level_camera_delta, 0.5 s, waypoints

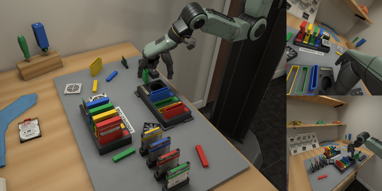R 45 532 745, 0 100 -1, -100 0 6, 67, tips 19 -3 149, 19 115 150, 8 52 89, -13 48 79. Base. Camera 649, 0 65 76, 100 0 0

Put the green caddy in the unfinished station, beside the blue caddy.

R475497568501577500500t500500500i500501500m500500500r500500500
